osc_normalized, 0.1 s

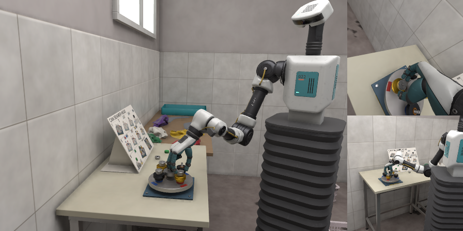R 505 -356 954, -2 0 -100, 85 -53 -1, 34, tips 14 22 125, 24 71 125, 6 71 125, -10 43 57, -22 41 51. Base. Camera 1339 199 1379, -80 -57 -20, -58 81 2

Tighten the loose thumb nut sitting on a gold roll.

[-0.004, 0.000, 0.002, -0.001, -0.004, 0.319, 0.28, 0.000, 0.000, 0.000, 0.000, 0.000, 0.000, 0.000, 0.000, 0.000, 0.000, 0.000, 0.000, 0.006, -0.006, 0.022, 0.000, 0.000, 0.000]
